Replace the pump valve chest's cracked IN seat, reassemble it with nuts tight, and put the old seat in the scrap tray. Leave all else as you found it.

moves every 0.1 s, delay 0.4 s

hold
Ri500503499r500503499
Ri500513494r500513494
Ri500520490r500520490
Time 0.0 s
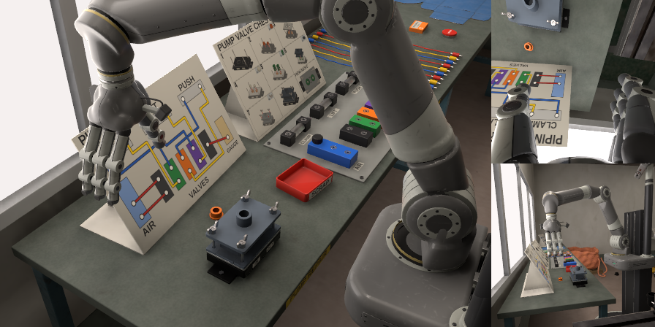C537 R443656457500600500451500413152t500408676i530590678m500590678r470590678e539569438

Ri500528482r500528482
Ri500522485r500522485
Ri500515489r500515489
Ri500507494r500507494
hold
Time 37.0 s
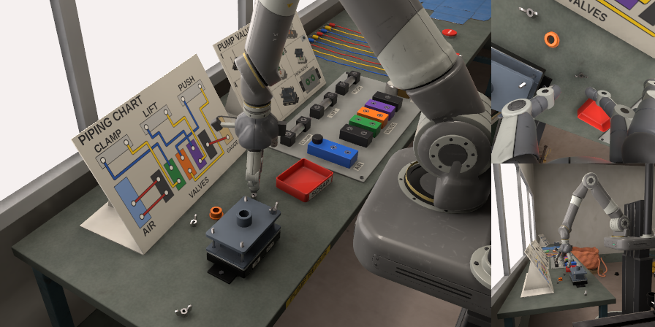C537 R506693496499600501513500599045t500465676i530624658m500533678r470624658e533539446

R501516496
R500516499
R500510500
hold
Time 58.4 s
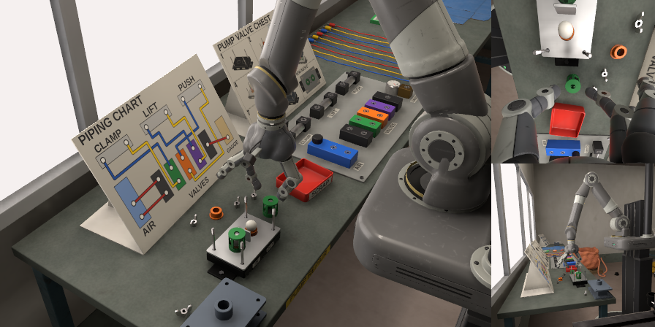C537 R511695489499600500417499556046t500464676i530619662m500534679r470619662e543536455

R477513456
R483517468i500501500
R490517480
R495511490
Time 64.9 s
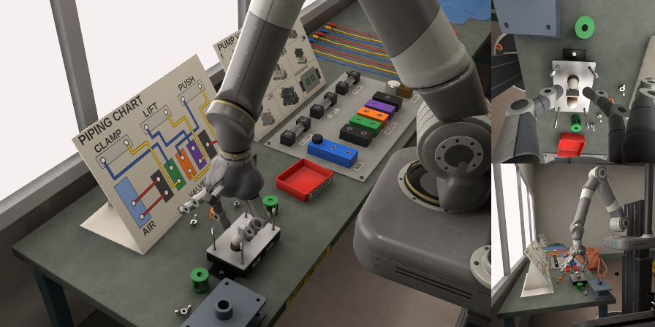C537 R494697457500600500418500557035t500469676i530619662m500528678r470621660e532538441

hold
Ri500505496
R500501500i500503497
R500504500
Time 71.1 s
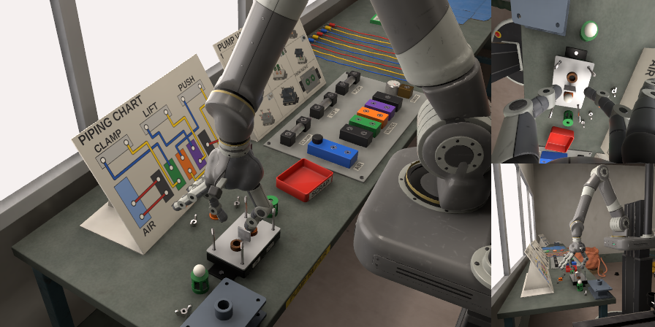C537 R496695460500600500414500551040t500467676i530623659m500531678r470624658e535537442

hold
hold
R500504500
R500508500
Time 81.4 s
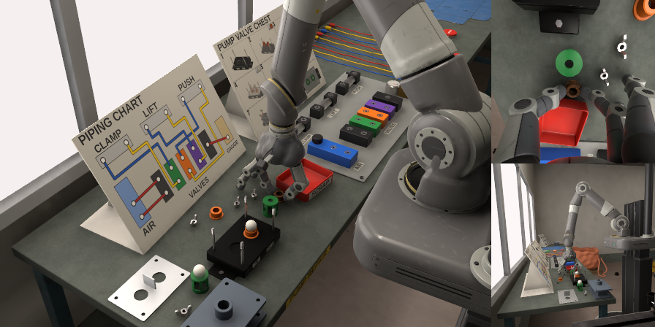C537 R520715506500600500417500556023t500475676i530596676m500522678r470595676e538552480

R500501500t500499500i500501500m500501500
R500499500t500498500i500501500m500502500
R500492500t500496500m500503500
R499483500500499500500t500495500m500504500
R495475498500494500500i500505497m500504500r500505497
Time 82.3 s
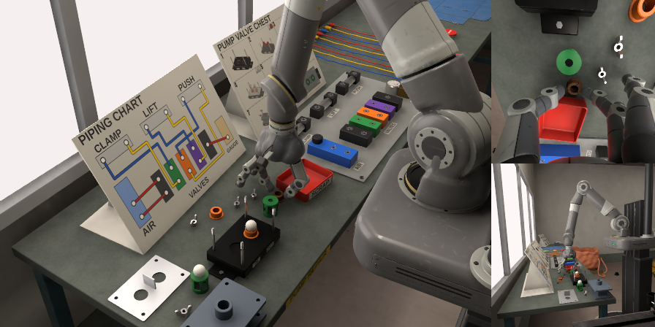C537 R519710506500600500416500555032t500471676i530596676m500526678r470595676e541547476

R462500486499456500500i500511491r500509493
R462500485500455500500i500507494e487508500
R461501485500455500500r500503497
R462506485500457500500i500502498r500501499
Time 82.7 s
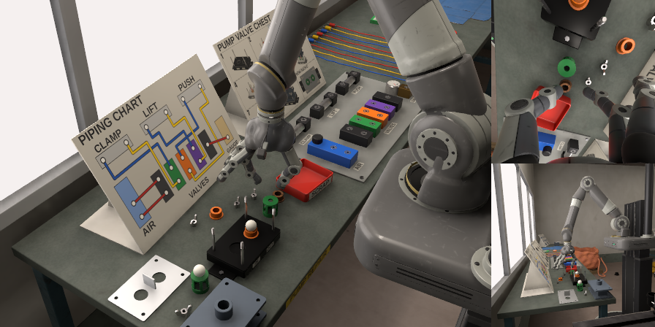C537 R509703502500600501401500514037t500469676i530615665m500529678r470617663e540545472

R465511488500460500500
R474515490500469500500
R483516493500480501500i500501500
R492510496500491501500
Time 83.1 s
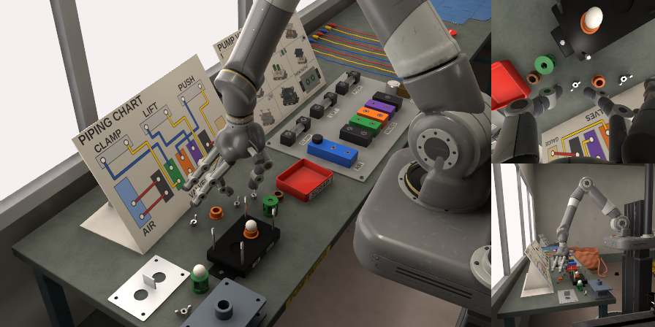C537 R492703496500600500415500447038t500468676i530623658m500530678r470624658e534549473

hold
R500500500
hold
hold
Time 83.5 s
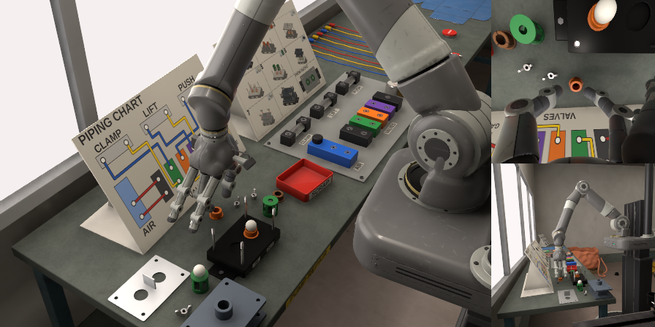C537 R482709492500600500444500417038t500468676i530626656m500530678r470625657e529555476

R499502500
R499506499
R499510499
R500512500t500505500m500496500
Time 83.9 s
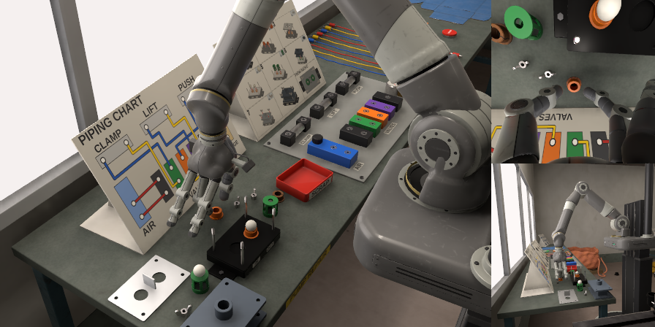C537 R481710492500600500444500417038t500468676i530625657m500530678r470625657e529555476

R501510500t500511500m500488500
R501506500t500503499i500499501m500495499r500498501
R500502500t500503500i500499500m500498500r500499500
R500501500t500502499m500497499
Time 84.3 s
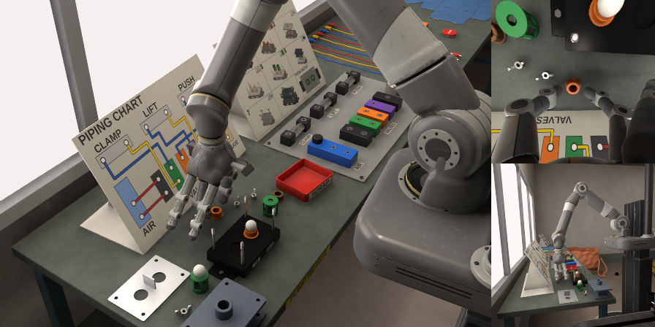C537 R481713492500600500444500417038t500468676i530625657m500530678r470625657e527557476

Rt500505499i500498501m500492498r500498502
Rt500507498i500496503m500490497r500496504
Ri500494504r500493506
Ri500494504r500492506
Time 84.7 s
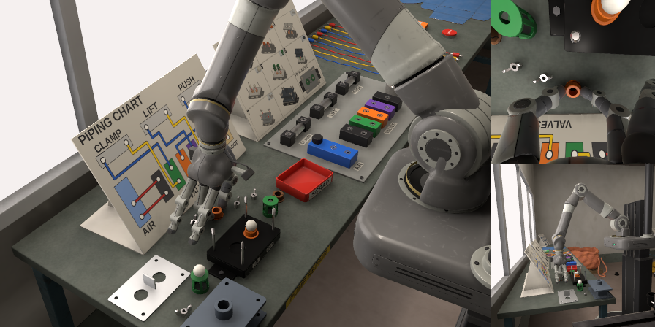C537 R481715492500600500444500417027t500474676i530623659m500524678r470623658e526559477

R500499500i500497502r500492506
R500492500i500499500r500492505
R501482499499501500500r500492505
R503468493499509500500r500492505
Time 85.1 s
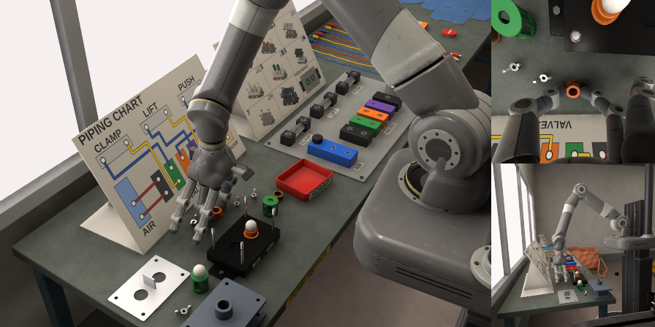C537 R481715492500600500444500417023t500475676i530609669m500522678r470617663e526559477

R506458485500520500500i500504497r500492505
R509458473500533500500r500493504
R513466465500544499500r500492504
R514480463500548499500r500493504
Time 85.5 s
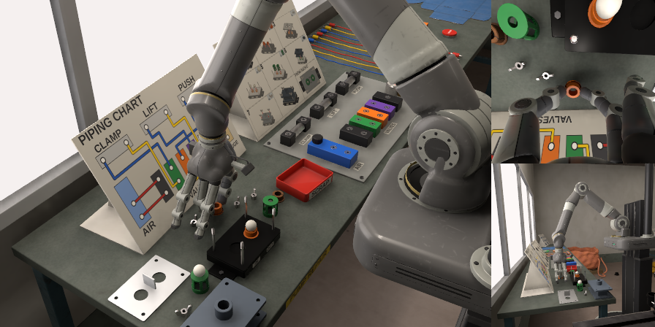C537 R482708491500600500439500421023t500475675i530603673m500522678r470608669e530554474

R514492462500550500500
R515500461499550500500r500496502
R515504462499548499500
R512515469499540499500
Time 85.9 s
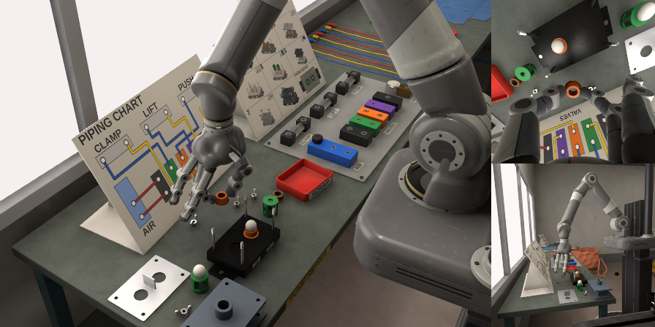C537 R486693479500600500408500462023t500475675i530602674m500522678r470600673e535542461

R509526476500531499500
R506528486500518500500
R502523494500507500500
R501513499
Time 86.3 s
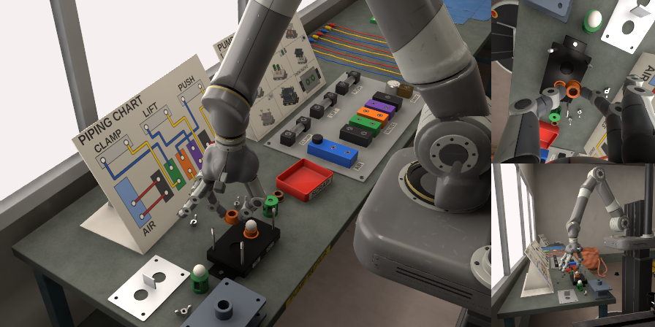C537 R492694462500600500406500534023t500475675i530602674m500522678r470595676e535537446

R500504500
hold
R501499500500500501500
R500500500
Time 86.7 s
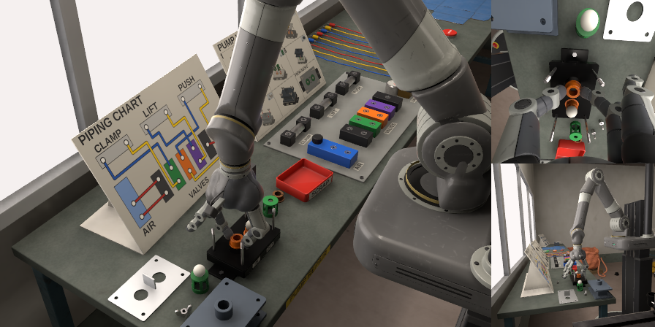C537 R494705457501600500417501556023t500475675i530602674m500522678r470595676e525544443

hold
hold
hold
R500501500
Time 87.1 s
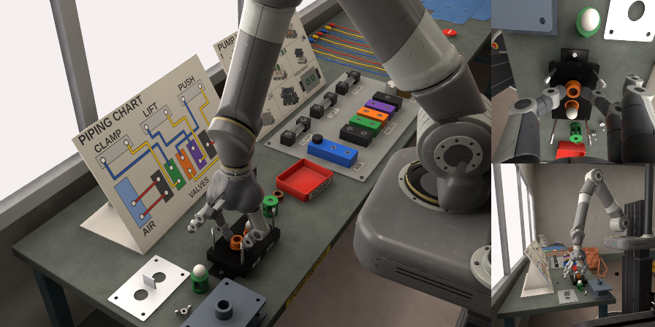C537 R494705457500600500417500556023t500475675i530602674m500522678r470595676e525543444

R500502499
R500505499
R500508500500501500500
hold
R500502500
hold
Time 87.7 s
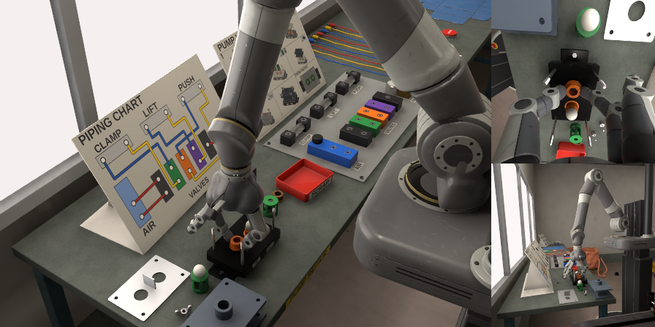C537 R494706457500600500417500556023t500475675i530602674m500522678r470595676e525544444

hold
hold
Rt500503499i500503498m500496499
R500501500t500501500i500501500m500499500
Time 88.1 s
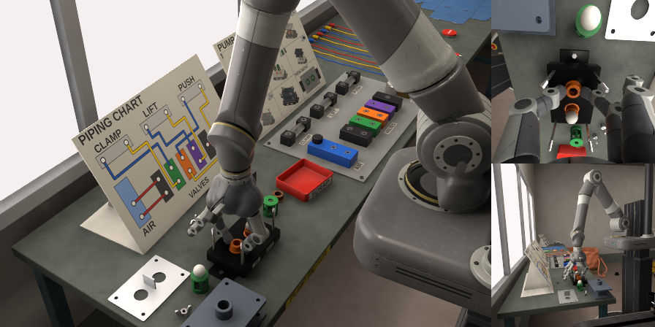C537 R494708457500600500417500556023t500476675i530602674m500522678r470595676e523545444

Rt500498500m500501500
R500499500t500497500m500503500
R500490500t500495500m500504500
R499478500t500496500m500504500r500502499
R495464497t500496500i500511493r500514493
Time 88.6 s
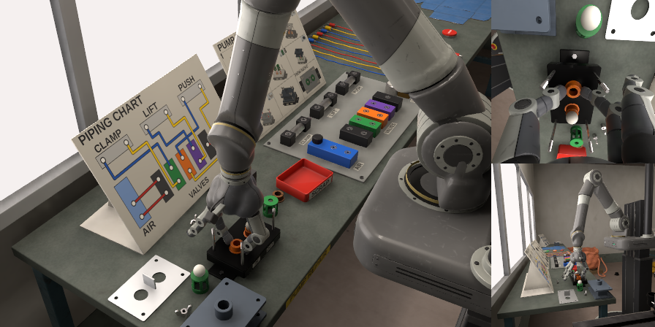C537 R494708457500600500417500556024t500476675i530601674m500523678r470595676e523545444

R487456494t500496500i500516489m500504500r500517491
R471463487t500496500i500513491r500516490
R456477480m500503500r500516489
R444490476i500506495r500513490
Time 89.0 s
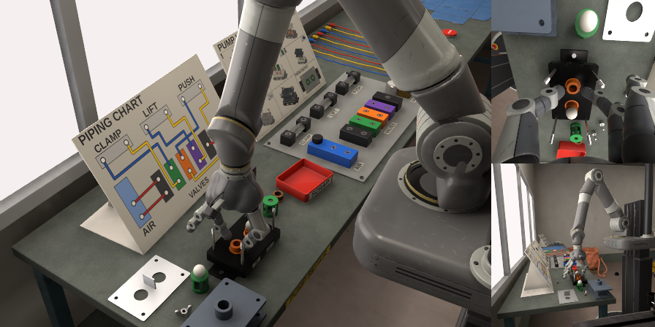C537 R493701456500600500418500557032t500471675i530603674m500527678r470596676e530539441

R441498474i500505495r500510493
R442504473i500505496r500505496
R445510475i500505496
R457526481r500501499
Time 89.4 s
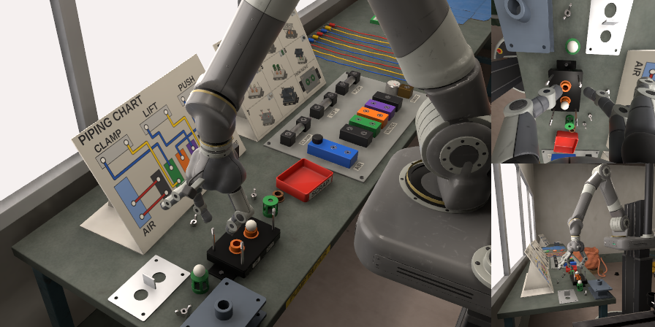C537 R482688451499600500418499557039t500468676i530616664m500530678r470614665e534536435

R471539487i500505496
R486538494
R496528499r500502498
R500514501i500502498
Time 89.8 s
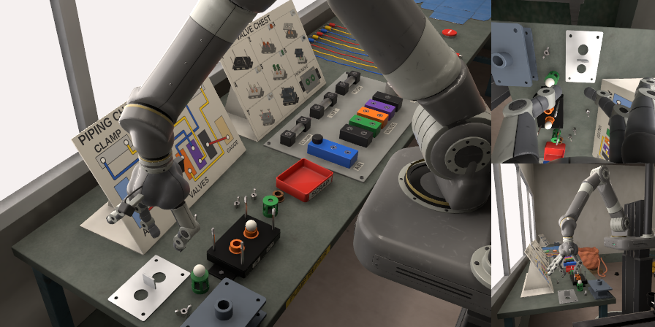C537 R456689440501600500418500557041t500467676i530620662m500531678r470625657e520546429

R501504500
R501500500
hold
hold
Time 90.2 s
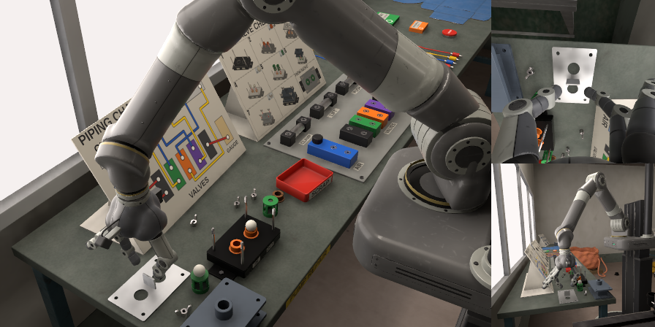C537 R448705437501600500417501556041t500467676i530623659m500531678r470622659e508558428

R500500500500499500500
hold
hold
R500504500
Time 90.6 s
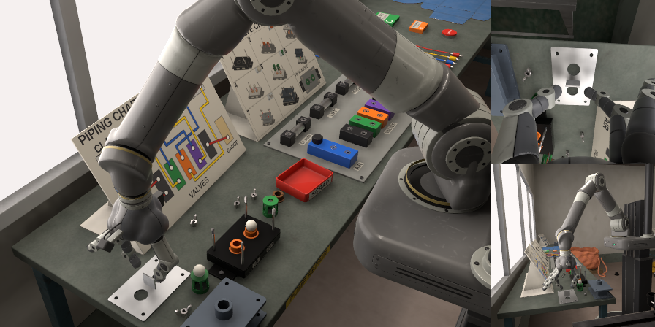C537 R448706437500600500418500557041t500467676i530623659m500531678r470622659e508558428

R500508500
R500512500
R500514500t500504500i500502498m500496500
R501513500t500511500m500489500
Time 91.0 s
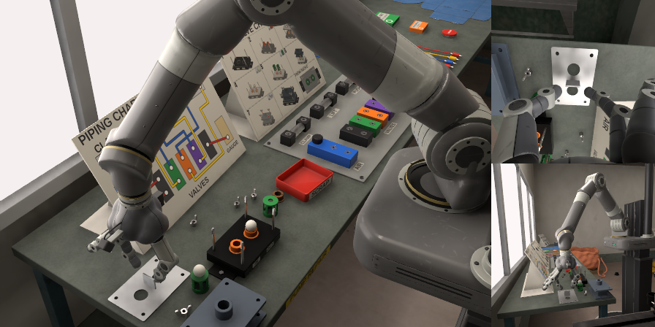C537 R448706437500600500417500556041t500467676i530623659m500531678r470622659e508558428

R500508500t500502500i500501499m500495499r500502498
Rt500502500i500502498m500498500
R500501501t500501500m500497499
Rt500505499i500500499m500492498r500500499
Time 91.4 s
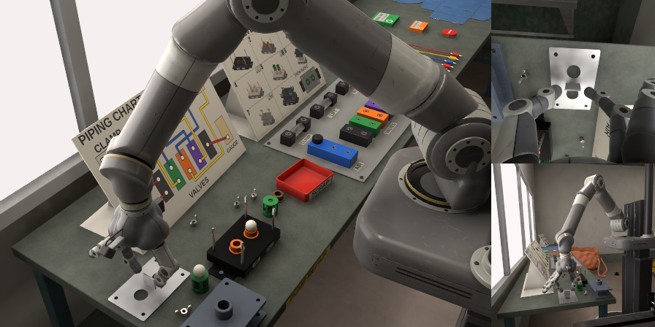C537 R448710436500600500417500556040t500467676i530623659m500531678r470622659e506561428

Rt500506498i500495504m500490497r500496503
R501500500i500493506m500492498r500493506
Rt500506499i500493505m500492498r500494505
Ri500495503r500495503
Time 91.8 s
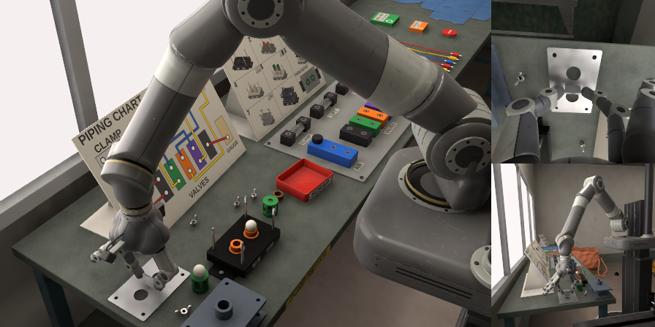C537 R448713437500600500417500556030t500472676i530621660m500525678r470621660e504563429

Ri500496503r500496503
R500496500i500493504r500497502
R500489500
R500478500t500505498i500497502
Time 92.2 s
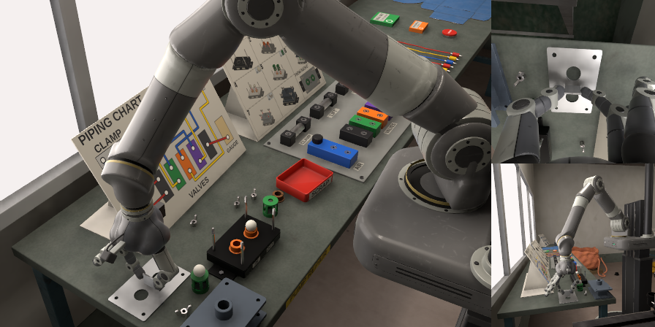C537 R448713437500600500417500556028t500473676i530612668m500524678r470613667e505563429

R500465500i500496502
R502456501i500496502r500499501
R506454503i500497501
R516458508i500497501r500499500
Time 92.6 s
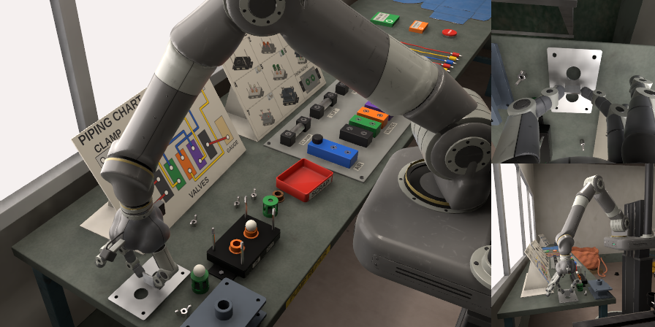C537 R448711437500600500417500556028t500473676i530605672m500524678r470608671e506561429

R528464516i500496502
R539475522
R547488526i500495502
R551497528
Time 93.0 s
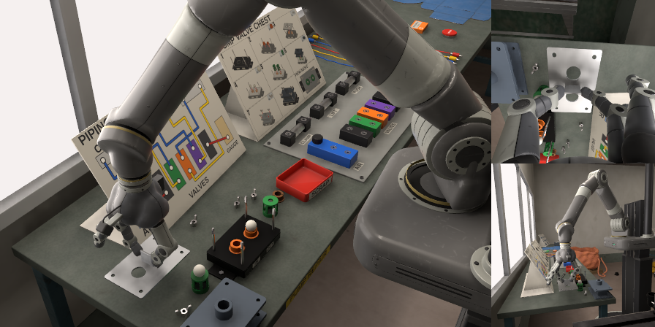C537 R450691437499600500417499556028t500473676i530601674m500524678r470607671e519547428

R552499528500501499500
R551499527
R549500526
R542501523
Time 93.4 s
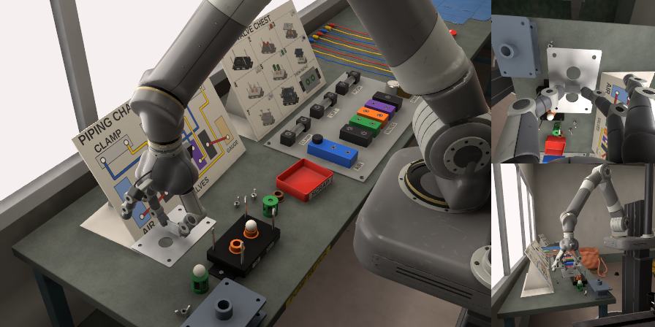C537 R469682447499600500417499556027t500473676i530596676m500524678r470601674e533537433

R531501517
R518505510
R507511504
R501512501
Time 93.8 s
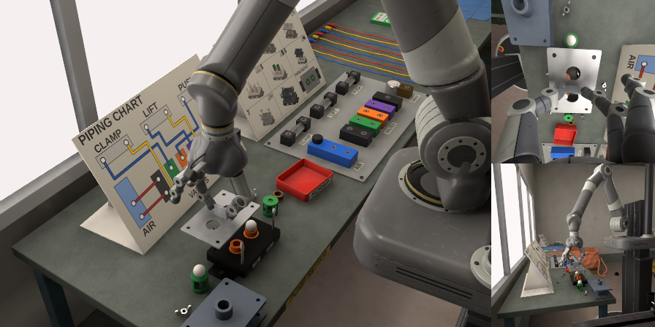C537 R491682459499600500417499556027t500473676i530594676m500524678r470601675e544531438

R500506500
hold
hold
hold
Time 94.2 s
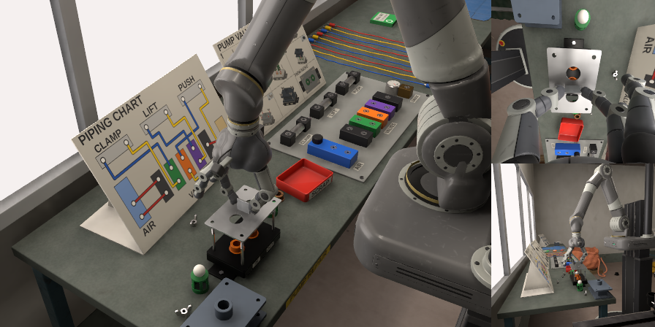C537 R498686462500600500417500556027t500473676i530594676m500524678r470601675e543532440

hold
R500503500
R500506500
R500507500
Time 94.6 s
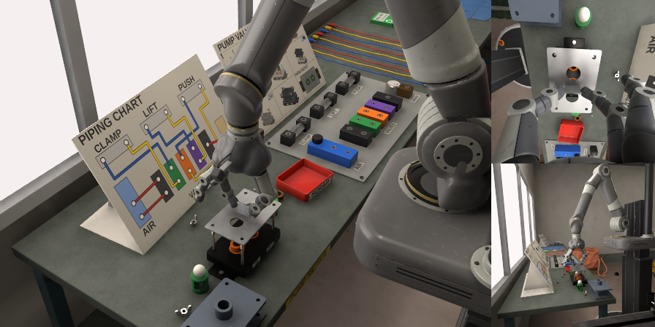C537 R498686462500600500417500556027t500473676i530594676m500524678r470601675e543532440

R501506500
R501503500
R500501500
hold
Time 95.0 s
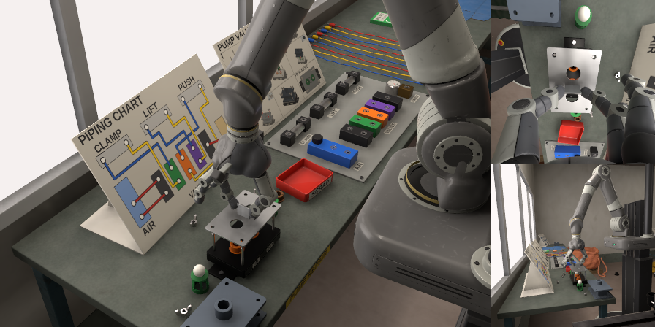C537 R497688462500600500417500556027t500473676i530594676m500524678r470601675e541533440

hold
hold
R500508500
R500518500
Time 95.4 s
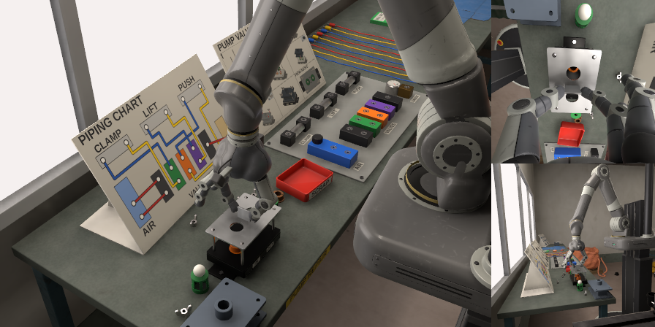C537 R498690463500600500417500556027t500473676i530594676m500524678r470601675e540534441

R500524500
R500525500
R501522500
R500517500
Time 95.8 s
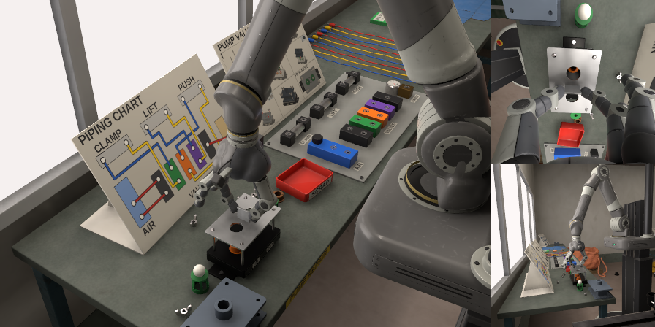C537 R498693462500600500417500556027t500473676i530594676m500524678r470601675e536536442

R500508500
hold
hold
hold
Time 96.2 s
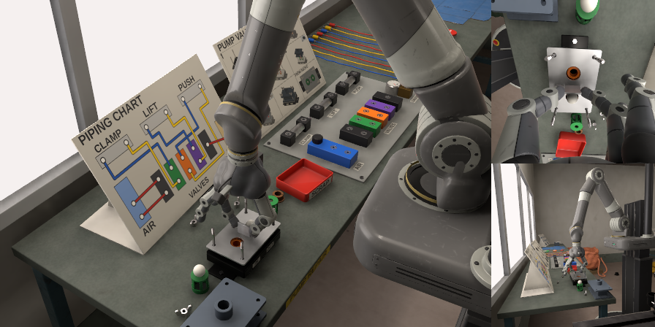C537 R498702462500600500417500556027t500473676i530594676m500524678r470601675e530541445

hold
R500501500t500502500m500495499r500504498
Rt500499500m500499500r500501500
Rt500498500m500502500
